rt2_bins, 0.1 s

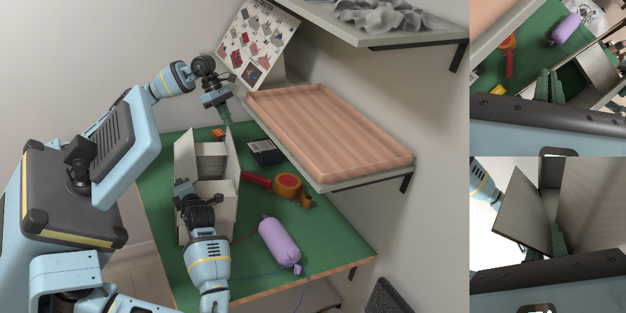R 426 46 1051, 3 98 -21, 26 -21 -94, 15. L 642 189 1167, 28 -51 -81, -86 -50 2, 3. Base. Camera 149 -892 1861, 36 73 -58, 92 -39 7

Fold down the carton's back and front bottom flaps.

0 128 128 128 128 128 128 225 130 116 124 137 132 130 240 128 128 128
